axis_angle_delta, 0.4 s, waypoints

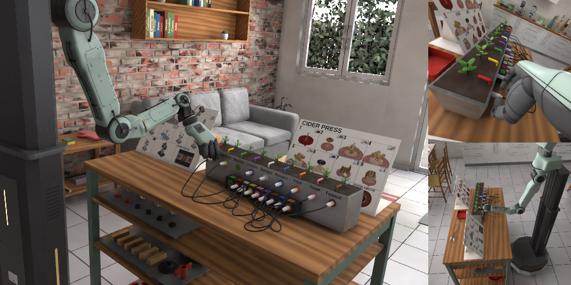R 587 -192 948, 25 -8 -97, -32 -95 -1, 12, tips 22 34 128, 23 79 131, 8 53 89, -13 48 79. Base. Camera -738 -1023 1468, 82 50 -28, 54 -84 5

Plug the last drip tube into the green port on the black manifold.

position: 2.5 0.3 6.4; rotation: -0.04 0.00 1.00 12.5; gripper: 1.2; thumb: 0.0 0.0 -0.1; index: 0.0 -0.1 0.0; middle: 0.0 0.0 0.0; ring: 0.0 0.0 0.0
base: 0.0 0.0 0.0
